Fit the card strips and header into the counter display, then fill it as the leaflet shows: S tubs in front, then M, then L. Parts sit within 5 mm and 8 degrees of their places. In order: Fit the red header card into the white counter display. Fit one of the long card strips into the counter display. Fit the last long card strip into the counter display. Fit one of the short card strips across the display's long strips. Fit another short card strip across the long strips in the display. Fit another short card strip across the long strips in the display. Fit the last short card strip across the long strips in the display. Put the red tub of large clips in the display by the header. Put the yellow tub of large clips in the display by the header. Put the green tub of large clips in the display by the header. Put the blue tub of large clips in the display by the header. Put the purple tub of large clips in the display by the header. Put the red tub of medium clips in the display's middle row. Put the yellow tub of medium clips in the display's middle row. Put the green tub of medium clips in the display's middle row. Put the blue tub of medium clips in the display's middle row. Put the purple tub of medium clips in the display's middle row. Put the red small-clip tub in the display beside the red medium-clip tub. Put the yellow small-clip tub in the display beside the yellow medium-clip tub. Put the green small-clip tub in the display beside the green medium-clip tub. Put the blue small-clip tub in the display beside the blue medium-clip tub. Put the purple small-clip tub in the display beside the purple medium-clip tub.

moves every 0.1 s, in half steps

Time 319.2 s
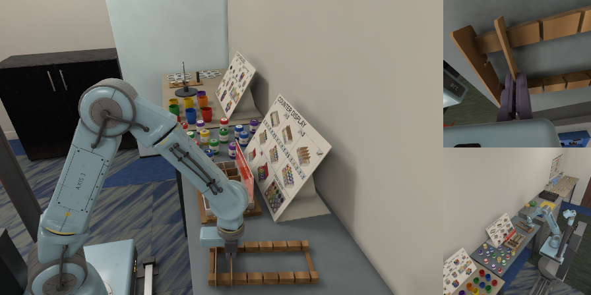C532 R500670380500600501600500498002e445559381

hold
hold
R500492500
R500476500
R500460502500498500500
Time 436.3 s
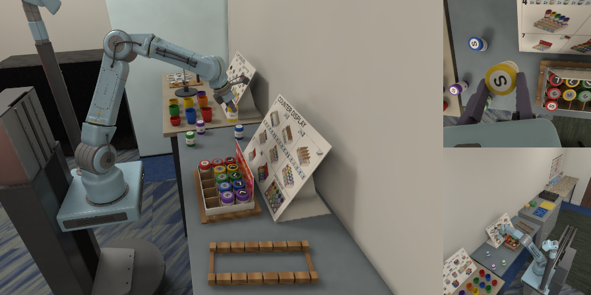C532 R507625514538590519543501410042e410559515

R448514411500474500500
R454528410500474500500
R458538411500472502500
R460542411500472502500
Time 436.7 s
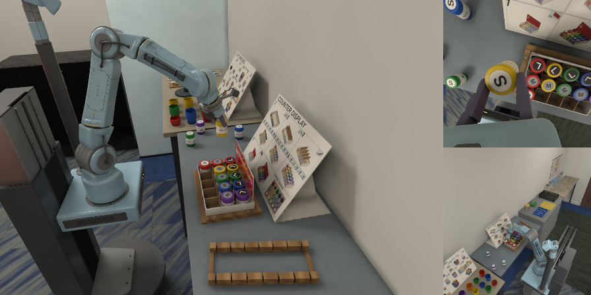C532 R497631494534590526561500421042e407553499

R462542413500474502500
R462544415500474500500
R462544415500474500500
R464544415500474502500
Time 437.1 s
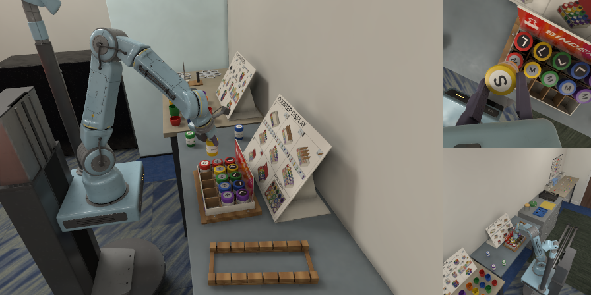C532 R490640478529590532573500432042e411552490

R466542426500478502500e537512478
R474532445500484500500e530510485
R482522464500490500500
R492510483
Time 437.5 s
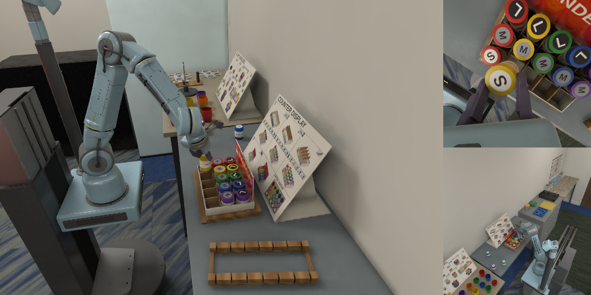C532 R484647465524590536582501442042e417554485

hold
hold
hold
R502520500498500498500
R502542500498500496500
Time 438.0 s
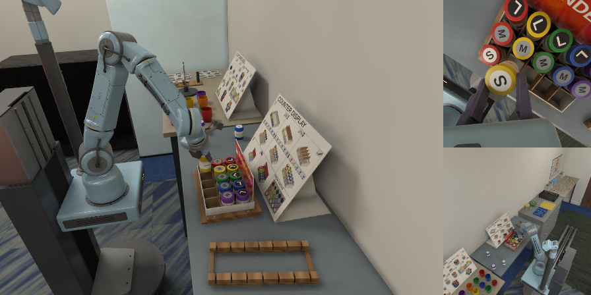C532 R484649465525590535582500442042e418554486

R502548500
R500540500
R500542500
R500546500
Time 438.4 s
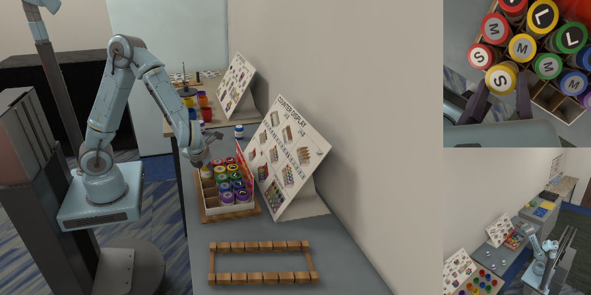C532 R485659465526590535582499442042e425558486

R500538500
R500526500
R500514500
R500504500
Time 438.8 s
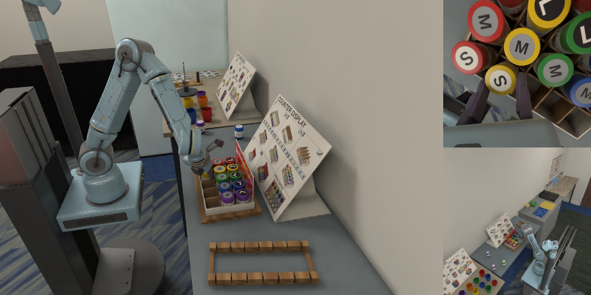C532 R485665465526590535582499442042e430560486

hold
hold
R500500500500500500511
hold
hold
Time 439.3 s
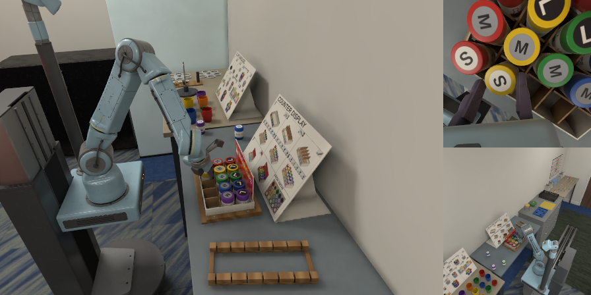C532 R485665465526590535582499442053e430560486

hold
R500490500
R502474498
R499454508
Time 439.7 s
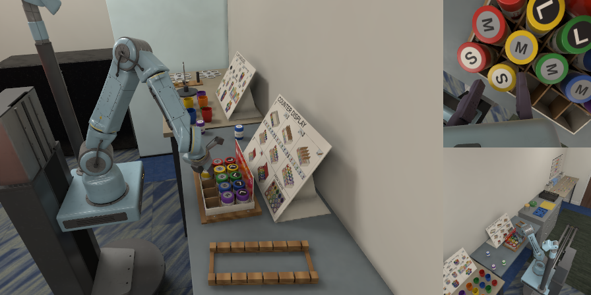C532 R485661465526590535581499442053e428559486

R495436528500498500500
R486438553
R477464578500496500500
R473488597500494502500
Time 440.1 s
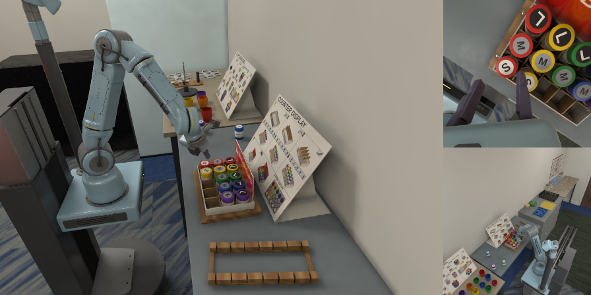C532 R481651478525590535583499444053e414553488

R472500601
R472508599500496500500
R470510601500494500500
R472510599500494502500
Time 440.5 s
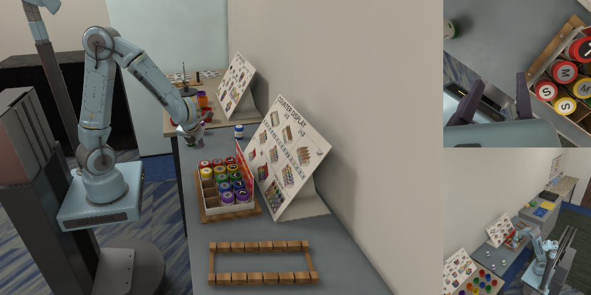C532 R475652498523590536585499447053e405550491

R473510597500494502500
R470512599
R473510597502496500500
R472510599
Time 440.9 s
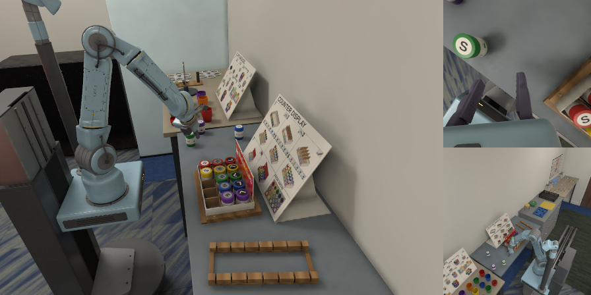C532 R468655522521591537587500450053e401550496

R473512597500496500500e487506541
R476510588
R482508568
R489504541
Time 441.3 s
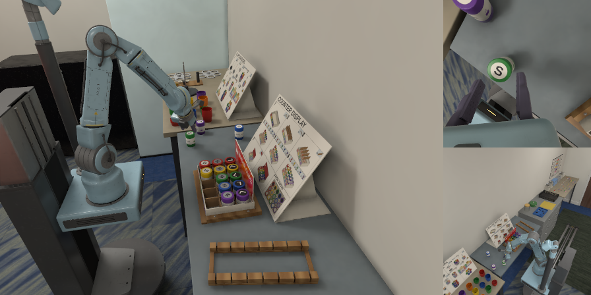C532 R463657539520591537587500451053e399552504

R494502519
hold
hold
hold
R502516498
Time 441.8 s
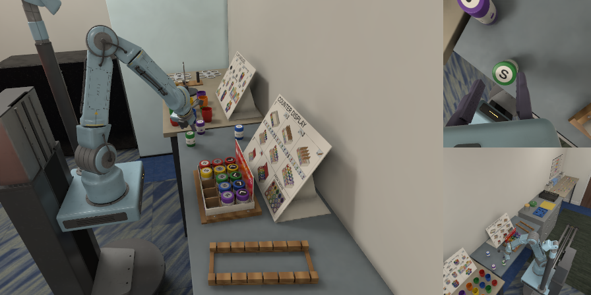C532 R463657540521591537587500451053e398552505

R502530498
R500534500
R498528500
R496524502
